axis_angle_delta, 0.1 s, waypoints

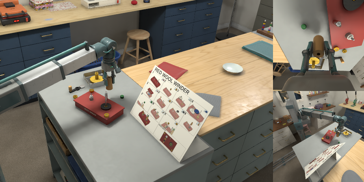R 458 -693 117, 1 0 -100, -44 90 0, 33. Base. Camera -911 -515 986, 80 -20 -56, -22 -98 4

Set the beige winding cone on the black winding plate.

position: -4.4 1.3 4.8; rotation: -0.03 0.31 -0.95 1.8; gripper: 2.2
base: 0.0 0.0 0.0
